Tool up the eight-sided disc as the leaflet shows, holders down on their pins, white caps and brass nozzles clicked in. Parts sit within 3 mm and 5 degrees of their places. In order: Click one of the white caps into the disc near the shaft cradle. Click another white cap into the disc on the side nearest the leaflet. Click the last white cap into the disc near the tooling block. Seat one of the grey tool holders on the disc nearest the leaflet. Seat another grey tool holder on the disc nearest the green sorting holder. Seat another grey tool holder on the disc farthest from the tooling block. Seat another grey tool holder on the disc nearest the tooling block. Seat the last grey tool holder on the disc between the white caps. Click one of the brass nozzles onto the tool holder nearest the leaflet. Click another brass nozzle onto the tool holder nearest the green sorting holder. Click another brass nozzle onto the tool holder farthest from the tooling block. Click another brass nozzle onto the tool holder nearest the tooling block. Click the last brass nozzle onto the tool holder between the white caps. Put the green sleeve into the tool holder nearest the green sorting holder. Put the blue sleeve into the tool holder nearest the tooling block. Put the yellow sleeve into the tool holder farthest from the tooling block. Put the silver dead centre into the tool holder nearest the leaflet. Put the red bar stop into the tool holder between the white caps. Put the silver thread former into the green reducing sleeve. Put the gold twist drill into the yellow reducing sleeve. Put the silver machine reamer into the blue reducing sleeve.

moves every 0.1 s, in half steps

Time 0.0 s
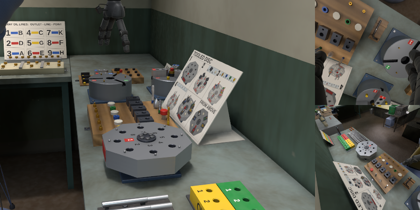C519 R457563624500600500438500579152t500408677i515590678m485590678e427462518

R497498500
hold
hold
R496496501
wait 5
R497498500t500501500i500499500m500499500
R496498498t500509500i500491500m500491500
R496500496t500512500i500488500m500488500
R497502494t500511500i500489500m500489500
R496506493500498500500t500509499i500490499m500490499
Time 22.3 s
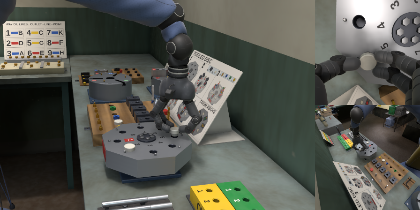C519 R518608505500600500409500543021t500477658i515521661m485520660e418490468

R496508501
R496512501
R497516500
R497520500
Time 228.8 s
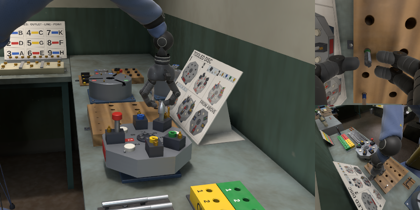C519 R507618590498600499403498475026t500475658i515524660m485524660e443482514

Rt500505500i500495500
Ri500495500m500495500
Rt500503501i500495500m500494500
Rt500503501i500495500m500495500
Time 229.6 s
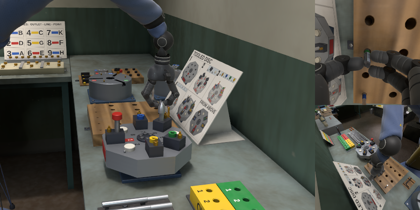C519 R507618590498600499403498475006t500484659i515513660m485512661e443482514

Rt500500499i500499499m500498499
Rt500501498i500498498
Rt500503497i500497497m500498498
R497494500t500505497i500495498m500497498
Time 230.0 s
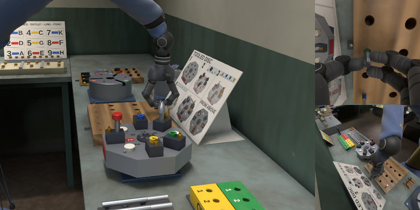C519 R507618590498600499403498475004t500484658i515512660m485509660e443482514

R497480500i500496498
R497462500t500506498i500494498m500497499
R497442503
R499428501i500493497
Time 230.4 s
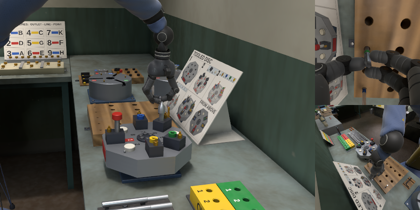C519 R507611590498600500403498474001t500486659i515513661m485505658e441479513

R499416496t500506497i500492496m500498499
R499406487m500498500e478482485
R499400470i500491496e480494467
R502404449e473488465
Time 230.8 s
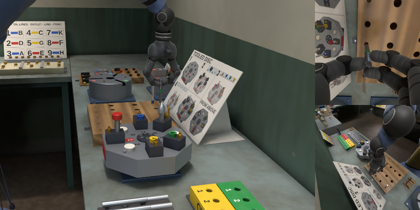C519 R507593587498600500403498475000t500486659i515513661m485504658e434474509

R503414431
R502424418
R506440407
R506452398e458478473
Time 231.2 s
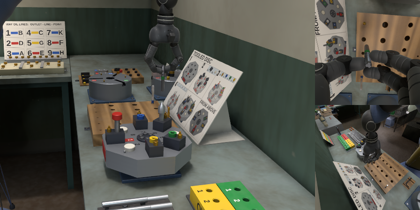C519 R508577570498600500403498475000t500486659i515513661m485503658e425469499

R506462393
R506468393
R506478390
R505484388
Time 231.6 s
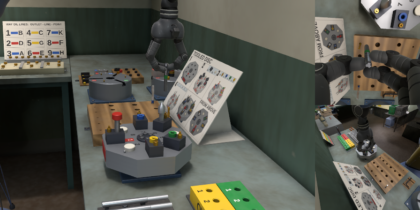C519 R510571546498600501403498475000t500486659i515513661m485503658e416467491

R505490388
R505494388
R508500388
R508506388
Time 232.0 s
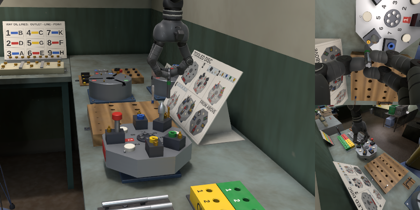C519 R512569525498600501403498475000t500486659i515513661m485503658e410468483

R506512387e490502487
R503518390
R504526397
R504536405
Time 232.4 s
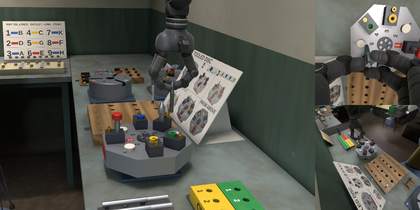C519 R514574499498600500403498475000t500486659i515513661m485503658e407469478

R503540434
R500538467
R497522491
hold
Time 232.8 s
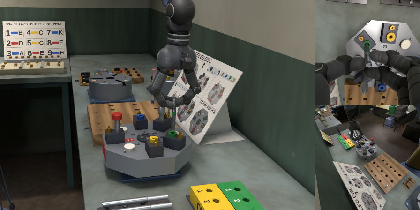C519 R515582490497600500403498475000t500486659i515513661m485503658e407474474

hold
hold
hold
R497502500i500490495
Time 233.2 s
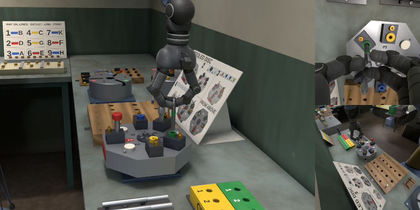C519 R515582490498600499403498475000t500486659i515513661m485503658e407473474

R496504498
R496504498
R494504500
R496506501
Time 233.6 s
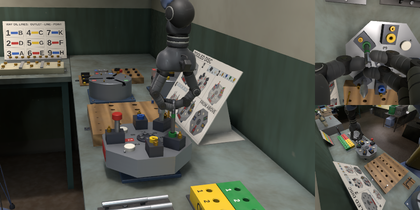C519 R515584489498600499403498475000t500486659i515513661m485503658e407474473

R497508500
R499512501
R499516501
R497516500t500505498
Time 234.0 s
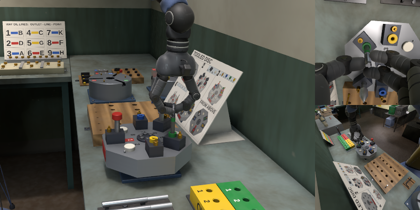C519 R515587489498600499403498475000t500486659i515513661m485503658e408476472

R496516501
R496516501
R499516501
R499510501
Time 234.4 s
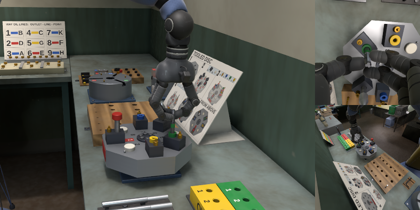C519 R515591489498600499403498475000t500486659i515512661m485503658e409478471

R497506500
hold
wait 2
Rt500504498i500493496
R496496501t500501499i500497499
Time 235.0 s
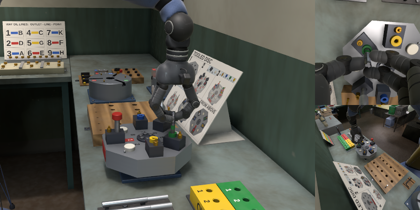C519 R515592489498600499403498475000t500486659i515512661m485503658e409479470

Rt500499500i500501500m500501500
R496492501t500498500i500502500m500502500
R497474500t500496500i500504500m500504500
R497456506t500495500i500505500m500505500
